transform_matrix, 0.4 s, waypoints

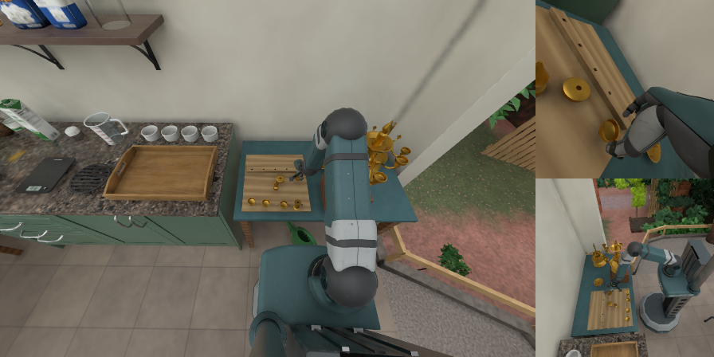R 608 29 68, 5 -17 -98, 96 27 0, 36, tips 15 12 124, 15 82 126, 6 44 74. Base. Head 3 56. Camera 11 177 895, 56 3 -83, 5 -100 0
matrix: -0.262 0.964 0.047 0.608 0.950 0.266 -0.167 0.029 -0.173 0.001 -0.985 0.068; gripper: 0.036; thumb: 0.015 0.012 0.124; index: 0.015 0.082 0.126; middle: 0.006 0.044 0.074
base: 0.000 0.000 0.000
head: 0.052 0.979

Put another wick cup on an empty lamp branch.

matrix: -0.261 0.964 0.047 0.608 0.950 0.265 -0.167 0.029 -0.174 0.001 -0.985 0.051; gripper: 0.031; thumb: 0.015 0.014 0.124; index: 0.015 0.081 0.126; middle: 0.006 0.043 0.074
